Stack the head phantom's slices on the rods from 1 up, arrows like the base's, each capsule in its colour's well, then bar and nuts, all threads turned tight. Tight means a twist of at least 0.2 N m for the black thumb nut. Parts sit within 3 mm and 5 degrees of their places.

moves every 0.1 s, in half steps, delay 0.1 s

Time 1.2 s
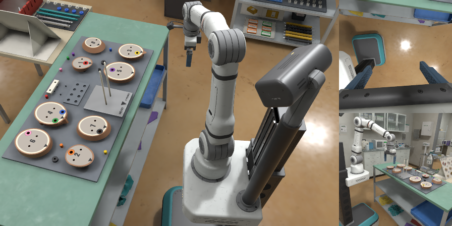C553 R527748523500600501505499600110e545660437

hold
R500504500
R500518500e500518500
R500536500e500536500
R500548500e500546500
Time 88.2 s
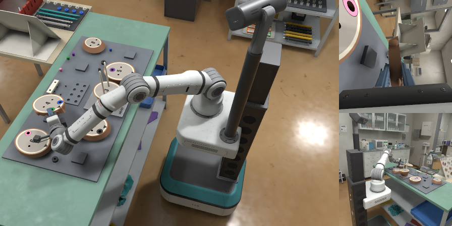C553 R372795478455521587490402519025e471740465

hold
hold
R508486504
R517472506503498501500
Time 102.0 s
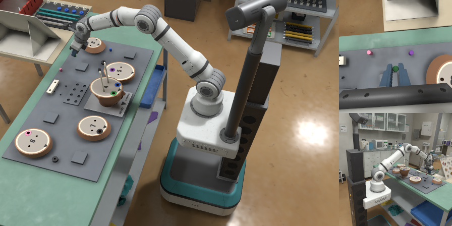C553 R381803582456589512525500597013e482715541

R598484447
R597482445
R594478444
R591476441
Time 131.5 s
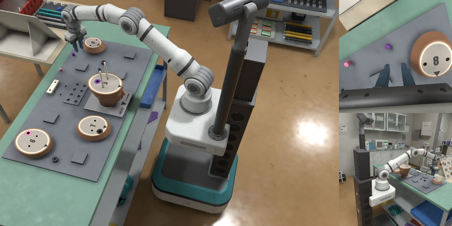C553 R380806595499600500561500579025e463726552

B526500500
B517500500
hold
hold
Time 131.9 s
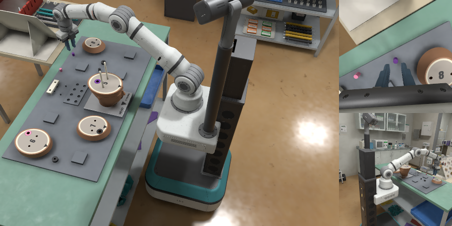C553 R371806598499600500561500579025e452726555

hold
hold
hold
hold
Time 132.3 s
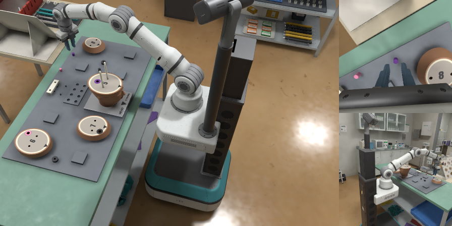C553 R371806598499600500561500579025e452726555

R502502499499500498500
R504504499
hold
R502500499
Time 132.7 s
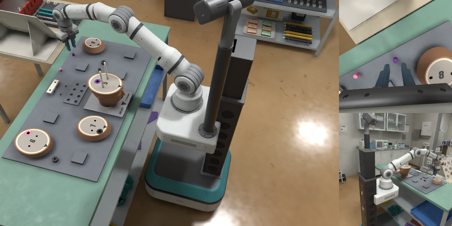C553 R372806597500600500561500579025e452727555

hold
hold
R500510500500498500500
R500524500
R500534500499498498500
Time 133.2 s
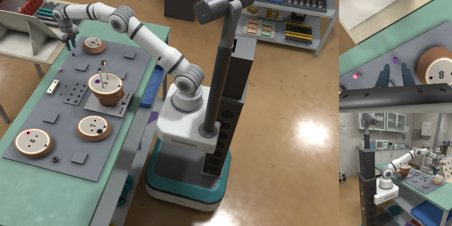C553 R372807597499600500560500580025e452727555

R499536498
R499532498
R502524499
hold
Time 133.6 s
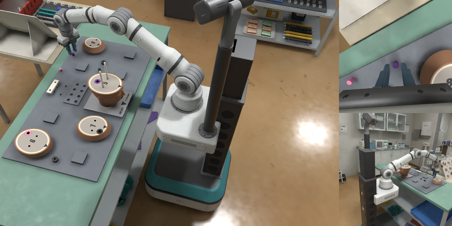C553 R372814597500600500560500580025e450730556

hold
R500500500
R500500500500500500485
hold
hold
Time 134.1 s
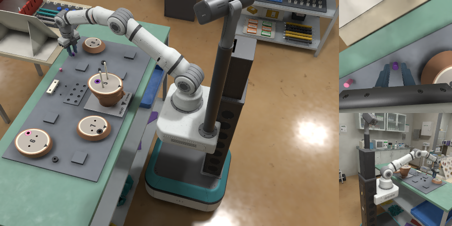C553 R372816597500600500560500580025e450730556

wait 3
R500500500500500500497
R500500500500500500497
R500500500500500500497
R500500500500500500497
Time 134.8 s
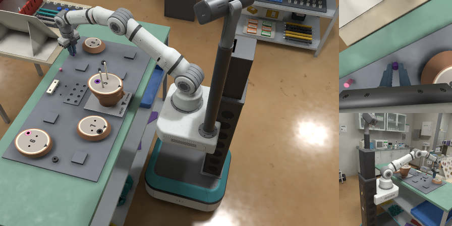C553 R372816597500600500560500580013e450730556

R500500500500500500497
R500492500500500500497
R500480500500500500497
R501462497500500500497
R505442492500500500497
R514430475500496500497
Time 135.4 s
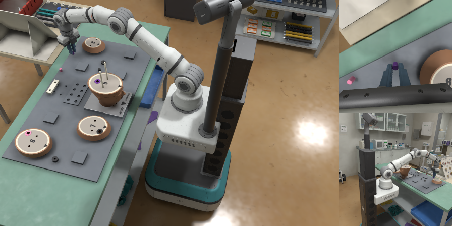C553 R372812597501600500560500580013e451729555

R529434453500494500497
R540442434500492500497
R544446424500490500497
R547448421500488500497
